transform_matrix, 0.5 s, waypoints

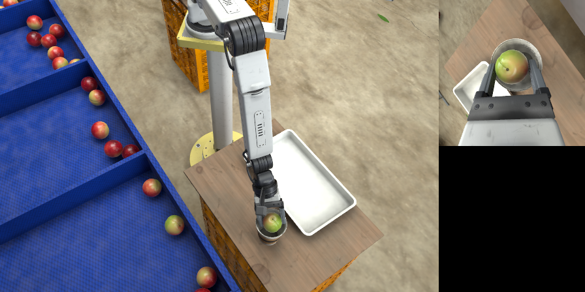R 595 290 110, 52 31 -80, 24 -95 -21, 54. Camera 1019 265 1151, -52 -14 -84, -22 98 -3
matrix: 0.822 0.239 0.517 0.595 0.079 -0.947 0.311 0.290 0.564 -0.215 -0.798 0.110; gripper: 0.054

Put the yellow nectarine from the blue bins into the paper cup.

matrix: 0.820 0.240 0.520 0.595 0.079 -0.947 0.311 0.290 0.567 -0.214 -0.795 0.120; gripper: 0.059
